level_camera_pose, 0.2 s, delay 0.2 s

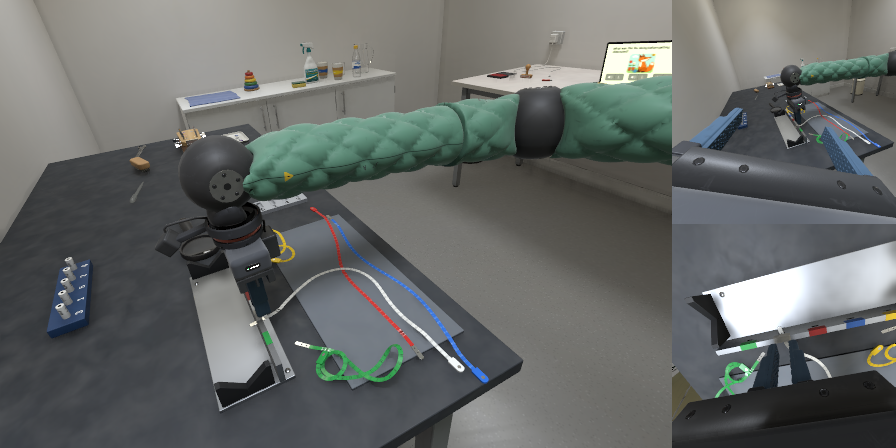R -141 364 384, 3 100 2, -45 0 89, 16. L -111 156 33, -20 7 98, 92 37 16, 110. Base. Camera 426, -4 52 85, 100 8 0
R465591346503600502455500589016 L472539258480507598592537516110 B500500500

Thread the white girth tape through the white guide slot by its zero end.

R459593343503600502455500589016
